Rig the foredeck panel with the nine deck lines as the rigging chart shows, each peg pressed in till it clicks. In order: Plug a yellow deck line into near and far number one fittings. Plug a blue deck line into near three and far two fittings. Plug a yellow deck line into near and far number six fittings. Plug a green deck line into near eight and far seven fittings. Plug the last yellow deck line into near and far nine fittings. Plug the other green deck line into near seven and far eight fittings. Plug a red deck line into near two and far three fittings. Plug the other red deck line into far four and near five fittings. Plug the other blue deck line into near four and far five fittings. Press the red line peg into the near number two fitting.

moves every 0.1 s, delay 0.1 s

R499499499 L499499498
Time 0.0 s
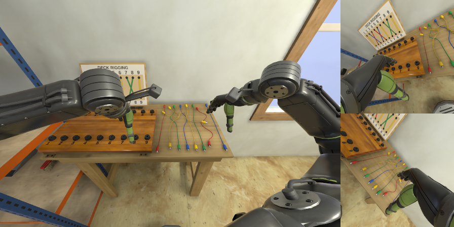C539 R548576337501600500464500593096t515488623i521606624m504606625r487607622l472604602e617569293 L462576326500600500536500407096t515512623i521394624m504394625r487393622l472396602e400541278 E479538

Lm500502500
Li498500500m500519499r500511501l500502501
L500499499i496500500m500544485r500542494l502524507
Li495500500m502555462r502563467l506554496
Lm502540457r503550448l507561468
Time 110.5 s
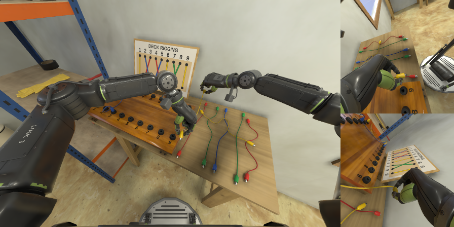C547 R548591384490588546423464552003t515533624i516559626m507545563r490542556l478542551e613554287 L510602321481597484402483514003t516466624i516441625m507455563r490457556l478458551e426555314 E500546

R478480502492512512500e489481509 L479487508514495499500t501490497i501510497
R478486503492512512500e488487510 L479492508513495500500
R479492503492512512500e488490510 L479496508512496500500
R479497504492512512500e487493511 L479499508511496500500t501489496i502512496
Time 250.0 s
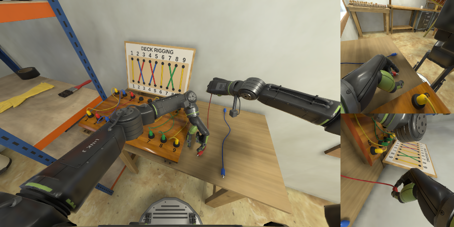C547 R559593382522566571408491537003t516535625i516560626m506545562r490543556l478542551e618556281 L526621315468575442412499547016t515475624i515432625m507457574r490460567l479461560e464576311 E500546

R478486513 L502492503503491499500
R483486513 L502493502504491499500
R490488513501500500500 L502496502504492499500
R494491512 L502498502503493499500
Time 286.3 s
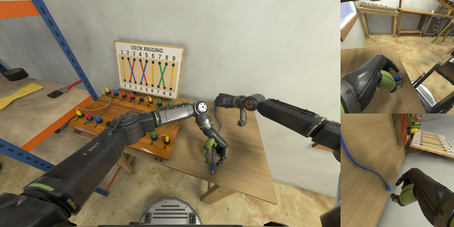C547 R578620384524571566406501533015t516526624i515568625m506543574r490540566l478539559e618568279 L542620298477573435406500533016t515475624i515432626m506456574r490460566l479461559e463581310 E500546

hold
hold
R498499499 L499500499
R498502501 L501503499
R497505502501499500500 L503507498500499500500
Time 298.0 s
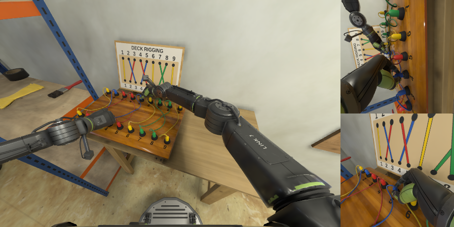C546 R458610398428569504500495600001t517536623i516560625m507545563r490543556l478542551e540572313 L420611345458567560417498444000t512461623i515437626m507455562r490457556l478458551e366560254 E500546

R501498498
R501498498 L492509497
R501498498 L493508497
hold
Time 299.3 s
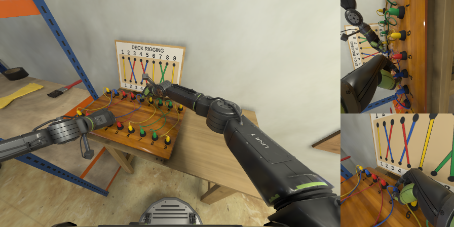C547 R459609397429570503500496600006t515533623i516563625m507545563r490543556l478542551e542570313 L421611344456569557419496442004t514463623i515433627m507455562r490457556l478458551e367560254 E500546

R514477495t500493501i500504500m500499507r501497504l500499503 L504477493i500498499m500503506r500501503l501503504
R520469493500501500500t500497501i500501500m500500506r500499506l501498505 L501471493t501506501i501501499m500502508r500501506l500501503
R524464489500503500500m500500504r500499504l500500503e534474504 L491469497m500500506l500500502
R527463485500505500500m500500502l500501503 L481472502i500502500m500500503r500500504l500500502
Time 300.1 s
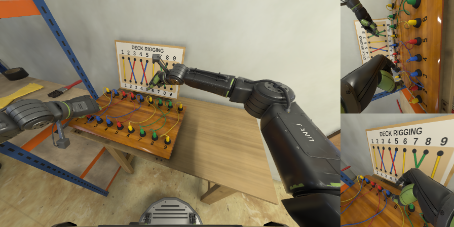C546 R477584388429570510510496599016t515525625i515568625m507544571r490540564l478540558e568555314 L407595346455569557419495442015t515474624i515431626m506457573r490459565l478460557e365557245 E500546

R530476482500505500500m500500502l501500501 L469516512m500499501r500501501l501500501
R527478483499504500500m500500502 L478522510l500500501
R521483487499502500500l500499501 L486525510
R515489491500501500500 L491523510
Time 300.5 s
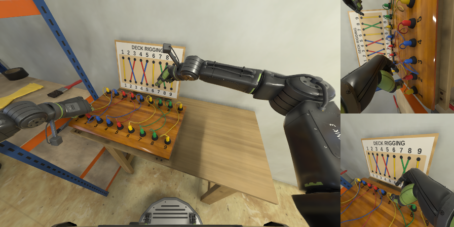C546 R489574380430570515517496598015t515525625i515568625m506544574r490540566l479540559e582548310 L395602351455569557419495442016t515474624i515431626m506457574r490460566l478460559e365557243 E500546

R509493494 L493519509l501501501
R506495496 L494513507
L496507505
R502498498 L499504502
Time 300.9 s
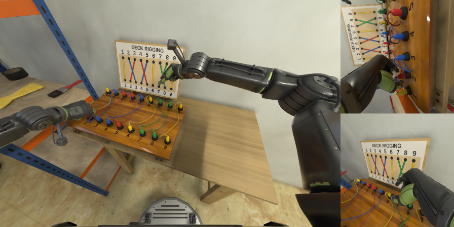C547 R492572378430570515518496598015t515525625i515568625m506544574r490540566l478539560e587547308 L391610356455569557419495442016t515474624i515431626m506457574r490460566l479461560e366558247 E500546

L500501500
hold
hold
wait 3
R501500499
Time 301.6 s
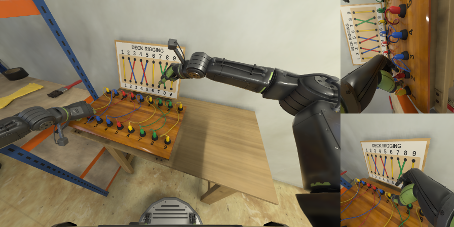C546 R492572378430570515517496598015t515525625i515568625m506544574r490540566l478539560e587547308 L391611356455569557419495442016t515474624i515431626m506457574r490460566l479461560e366558248 E500546

hold
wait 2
Lt500495500i500506500
L502499499
Li500506500
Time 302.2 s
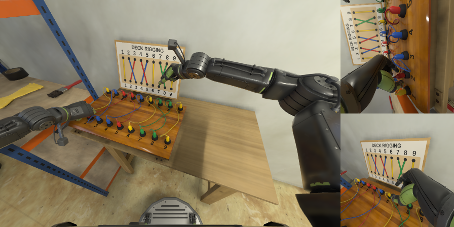C546 R492572378430570515517496598015t515525625i515568625m506544574r490540566l478539560e587547308 L391611356455569557419495442014t515473624i515432626m506457574r490460566l479461560e366558248 E500546

Lt500496500i501506500
Li501506500
Lt500496500i501506500
Lt501494498i501508497
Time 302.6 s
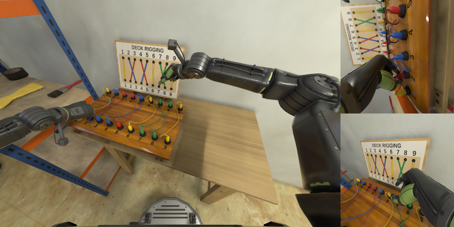C546 R492572378430570515517496598015t515525625i515568625m506544574r490540566l478539560e587547308 L391611356455569557419495442006t515469624i516440626m506456574r490460566l479461560e366559248 E500546

Lt502479493i504521491m500500497r500499498l500499498
Lt504467484i507533482r500500497l500500497
L501499499t504463481i506536479m500500497r500500497l501500497
Li505537479m500500497r500500497l501500497
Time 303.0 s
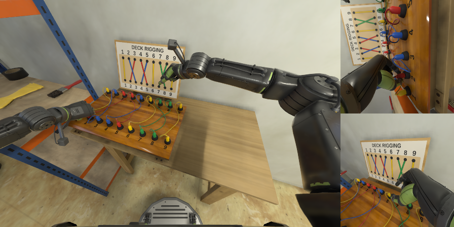C547 R492572378430570515517496598015t515525625i515568625m506544574r490540566l478539560e587547307 L391611356455569557419495442002t516466624i518442626m506456572r490460564l479461558e366559248 E500546

Lt505465482m500500497r500500497
Lm500500497r500500497l500500498
Li508537478m500500497r500500497l500500498
L501499499
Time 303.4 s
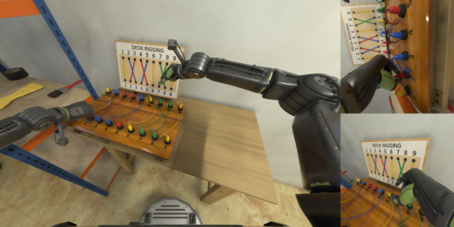C546 R492572378430570515517496598015t515525625i515568625m506544574r490540566l478539560e587547308 L391611356455569557419495442001t515465623i516441626m506456569r490460561l479461555e366559248 E500546

L500500499m500500497r500499497l500499498
L500502499500499501500
L499503499500497501500m500500497
L499504499500494500500m500499498r500499499l500499499
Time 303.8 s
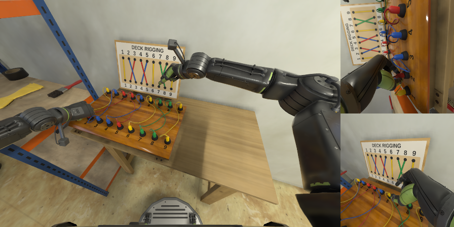C546 R492572378430570515517496598015t515525625i515568625m506544574r490540566l478539560e587547308 L391612356454568557419495441001t514465623i516441626m506456565r490459557l479460552e366559248 E500546

L499505499500492500500
L499506499499492500500
L499506499499492500500t508466483i508537479m500500499r499499499l500499499
L498506498499493500500
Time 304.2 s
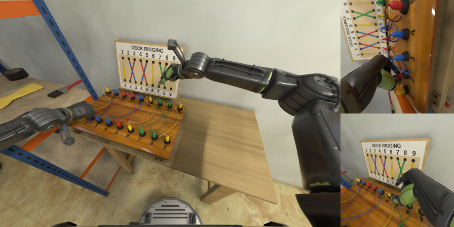C546 R492572378430570515517496598015t515525625i515568625m506544574r490540566l478539560e586547308 L390612357449568553426496433002t513465623i516442625m506455563r490459557l478459551e365559250 E500546

R500499500
hold
hold
hold
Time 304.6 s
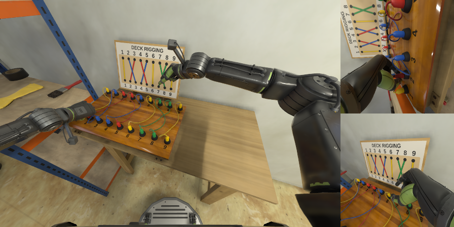C546 R492572379430570515517496598015t515525625i515568625m506544574r490540566l478539560e586547308 L390612357447568551428497430002t513465623i516442625m506455563r490458556l478458551e366560251 E500546

L497508498498499501500
L496509498497500501500t509465482r500499500
L495510497497502501500
L495510497497504501500
L494511496497506500500
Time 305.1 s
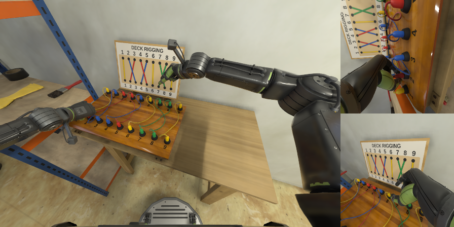C546 R492572379430570515517496598015t515525625i515568625m506544574r490540566l478539560e586547308 L390612357448568551427496432002t513465623i516442625m506455563r490457556l478458551e365560251 E500546

L494511496498507500500t507465483
hold
hold
hold
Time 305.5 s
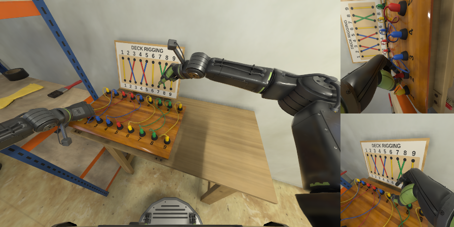C546 R492572379430570515517496598015t515525625i515568625m506544574r490540566l478539560e586547308 L390612357452568556421496438002t513465623i516441626m506455563r490457556l478458551e365559249 E500546

L495510497498500500500
L495510496499500499500
L495510496500499498500
L495510496500499498500
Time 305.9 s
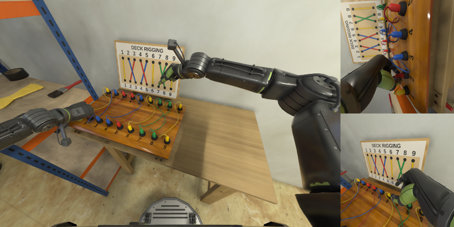C546 R492572379430570515517496598015t515525625i515568625m506544574r490540566l478539560e586547308 L390612357454568557421497439002t513465623i516441626m506455563r490457556l478458551e365559249 E500546

hold
hold
L499504498498499501500t505473488i506529485
L501499499t502490497i502511497
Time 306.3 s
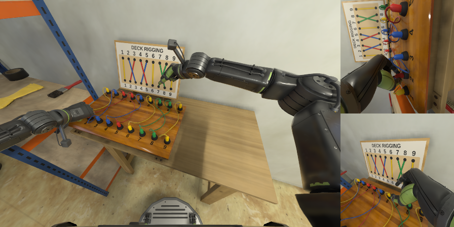C546 R492572379430570515517496598015t515525625i515568625m506544574r490540566l478539560e586547308 L390612357455568558421500438002t513465623i516441626m506455563r490457556l478458551e365559248 E500546

L501498500t500501500i500499500
L501498499t500503500i500497500
L503494497t499504500i499495500
L506489494t501509500i499492499m500501505r500501502l501502504
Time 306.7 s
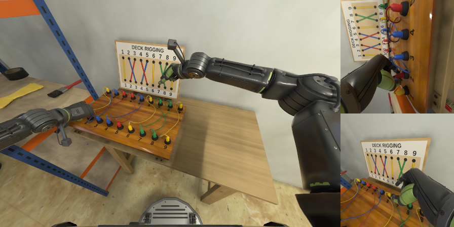C546 R492572378430570515517496598015t515525625i515568625m506544574r490540566l478539560e587547308 L391612356454569556422499438005t513467624i516439626m506455563r490457556l478458551e366559248 E500546

L509481490t501507500m500501504r500502506l500501503
L511474487t502504501i500496500m500501508r500501504l501502506
L512466486l500501503
L512462486i500501500m500499504r500500502l500500503
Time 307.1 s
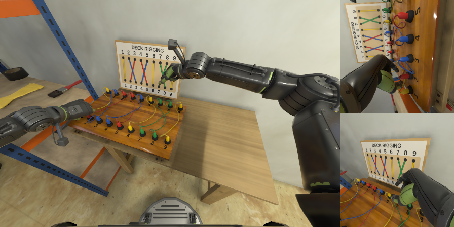C547 R492572378430570515517496598015t515525625i515568625m506544574r490540566l478539560e587547308 L394605352454569556422499438016t514475624i515431625m506457568r490459561l478460555e365557244 E500546

L511459488m500500502l500500502
L510459489m500500502r500500502
L508462490m500500502r500500502
L507468492m500500502r500500502l501500501
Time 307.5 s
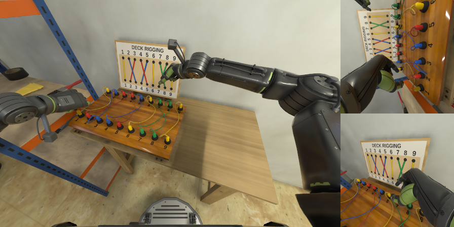C546 R492572378430570515517496598015t515525625i515568625m506544574r490540566l478539560e587547308 L398588347454569556422499438016t515475625i515431625m507457572r490459563l478460558e365556241 E500546

L506476494r500500502
L504484496l501500501
L502492498r500501501
Lr500501501
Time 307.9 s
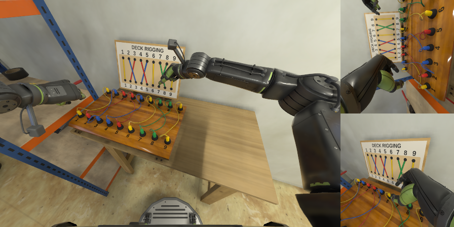C546 R492572378430570515517496598015t515525625i515568625m506544574r490540566l478539560e587547308 L400578345454569556422499438016t515475625i515431625m507457574r490459565l479460559e365555241 E500546

hold
hold
hold
hold
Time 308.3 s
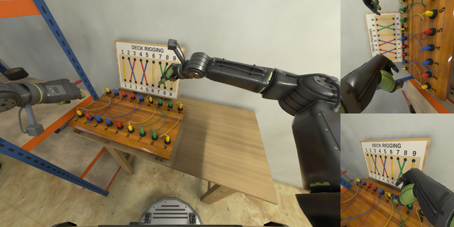C546 R492572378430570515517496598015t515525625i515568625m506544574r490540566l478539560e587547308 L400577345454569556422499438016t515475625i515432625m507457574r490460566l479461559e365555241 E500546

hold
hold
hold
hold
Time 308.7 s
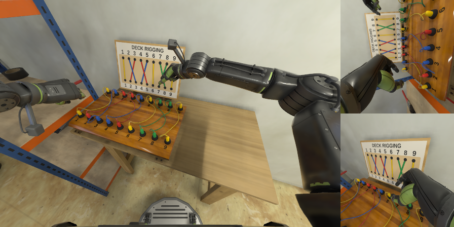C546 R492572378430570515517496598015t515525625i515568625m506544574r490540566l478539560e587547308 L400577345454569556422499438016t515475625i515432625m507457574r490460566l479461559e365555241 E500546

done
